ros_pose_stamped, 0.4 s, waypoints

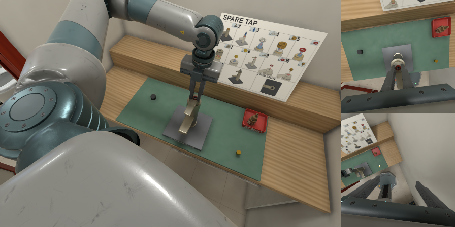R 463 -182 776, 4 -13 -99, -22 -97 12, 128. L 472 269 231, 0 0 -100, 34 -94 0, 20. Base. Head 44 56. Camera 106 51 717, 40 39 -83, 70 -72 0
right_pose: {position: {x: 0.4628, y: -0.1820, z: 0.7763}, orientation: {x: 0.991, y: -0.111, z: 0.027, w: 0.065}}
right_gripper: {position: 0.1280}
left_pose: {position: {x: 0.4715, y: 0.2685, z: 0.2307}, orientation: {x: 0.985, y: 0.171, z: 0.000, w: 0.001}}
left_gripper: {position: 0.0196}
base: {forward: 0.0000, left: 0.0000, turn_left: 0.000}
head: {pan: 0.771, tilt: 0.972}

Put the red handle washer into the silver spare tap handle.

right_pose: {position: {x: 0.4634, y: -0.1824, z: 0.7761}, orientation: {x: 0.992, y: -0.106, z: 0.022, w: 0.062}}
left_pose: {position: {x: 0.4713, y: 0.2688, z: 0.2293}, orientation: {x: 0.986, y: 0.167, z: -0.003, w: -0.003}}
left_gripper: {position: 0.0346}
base: {forward: -0.0002, left: 0.0004, turn_left: 0.000}
head: {pan: 0.769, tilt: 0.971}
